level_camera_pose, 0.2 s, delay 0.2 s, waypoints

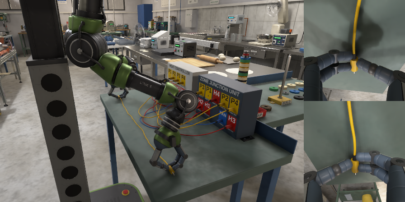R 54 472 552, 7 98 -16, 92 0 39, 6, tips 0 -11 128, 12 11 130, -12 12 130. L -215 474 1231, -1 98 19, -93 5 -35, 6, tips 0 12 127, 12 -11 130, -12 -11 130. Base. Camera 1280, 0 37 93, 100 1 0
R513618388507598484592500539006t500500500i500500500m500500500 L446619558499598519407505465006t500500500i500500500m500500500 B500500500

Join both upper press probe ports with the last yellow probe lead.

R521603396516598491580493559000t500508495i500493497m500493496 L451606560504598518401506487000t500495498i500504498m500505497 B501500500
